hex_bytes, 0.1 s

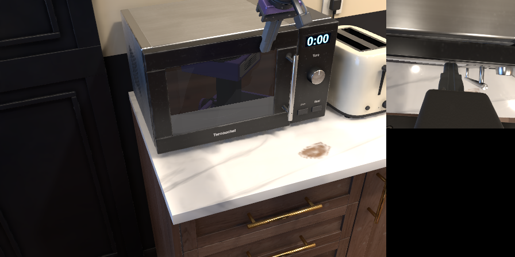R 149 321 832, -12 89 44, 96 0 27, 0. Camera 545, -3 54 84, 100 6 0

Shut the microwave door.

800800800800800800FFB
